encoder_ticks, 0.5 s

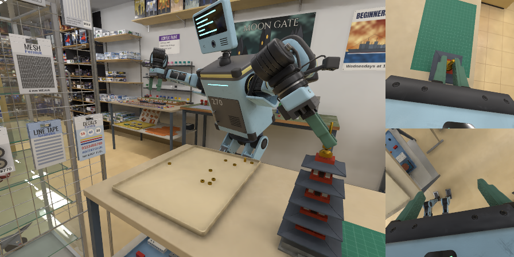R joints 132 60 -76 119 -79 104 -119, 438 -278 314, 17 0 -98, 0 -100 -1, 110. L joints 139 56 -120 50 67 -96 -83, 516 719 268, -20 61 -77, 95 32 0, 14. Torso joints 403. Base. Camera 976 865 386, -58 -78 -25, -81 59 3
3546,2726,1178,3403,1149,3230,699,110,3635,2689,688,2618,2805,957,1103,14,403,0,0,2048

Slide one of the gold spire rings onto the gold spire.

3546,2725,1178,3402,1149,3230,699,110,3627,2691,690,2621,2805,963,1109,0,403,0,0,2048
